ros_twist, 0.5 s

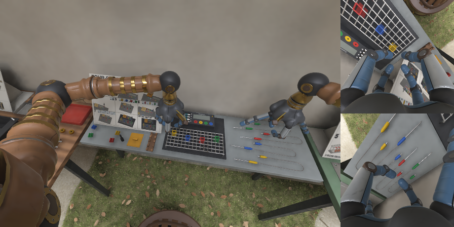R 613 -408 134, 0 0 -100, 100 1 0, 15, tips 0 -18 163, 146 0 158, 0 18 163, -146 0 158. L 575 91 118, 4 0 -100, -100 0 -4, 39, tips 0 29 179, 29 0 179, 0 -29 178, -29 0 179. Base. Camera 113 10 765, 63 11 -77, 17 -99 0

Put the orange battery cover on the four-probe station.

right_twist: {linear: {x: 0.000, y: 0.002, z: 0.001}, angular: {x: 0.00, y: 0.00, z: 0.00}}
right_gripper: {position: 0.016}
right_thumb: {thumb_x: 0.000, thumb_y: 0.000, thumb_z: 0.000}
right_index: {index_x: 0.000, index_y: 0.000, index_z: 0.000}
right_middle: {middle_x: 0.000, middle_y: 0.000, middle_z: 0.000}
right_ring: {ring_x: 0.000, ring_y: 0.000, ring_z: 0.000}
left_twist: {linear: {x: -0.024, y: 0.277, z: -0.021}, angular: {x: 0.01, y: 0.03, z: 0.00}}
left_gripper: {position: 0.039}
left_thumb: {thumb_x: 0.000, thumb_y: 0.000, thumb_z: 0.000}
left_index: {index_x: 0.000, index_y: 0.000, index_z: 0.000}
left_middle: {middle_x: 0.000, middle_y: 0.000, middle_z: 0.000}
left_ring: {ring_x: 0.000, ring_y: 0.000, ring_z: 0.000}
cmd_vel: {linear: {x: 0.000, y: 0.000}, angular: {z: 0.000}}
